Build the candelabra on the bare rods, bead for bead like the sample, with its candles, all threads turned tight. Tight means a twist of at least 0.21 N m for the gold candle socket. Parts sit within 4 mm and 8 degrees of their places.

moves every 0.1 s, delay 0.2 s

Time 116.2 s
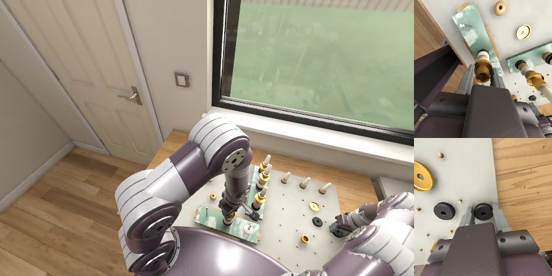C548 R652723304500600500594500466043e620607284 L523682313500600500576500565039e503559300

L498499500501445500500
L498500499500445500500
L499500499500448500500
L499499500500468500500
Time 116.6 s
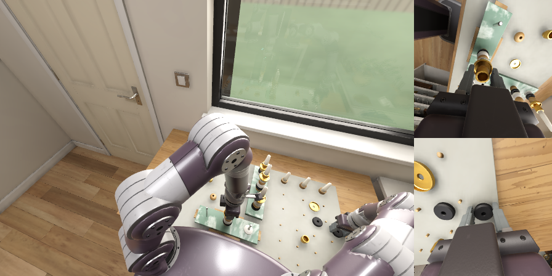C548 R652723304500600500594500466043e620607284 L523681313500600500503500600039e503558300

hold
hold
L499500499501500500478
hold
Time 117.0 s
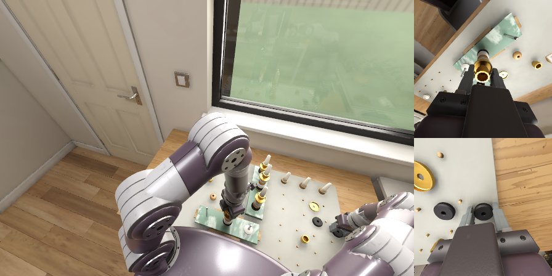C548 R652723304500600500594500466043e620607284 L523681313500600500465500594039e503558300

hold
hold
L499499500500504500500
L499499500500524500500
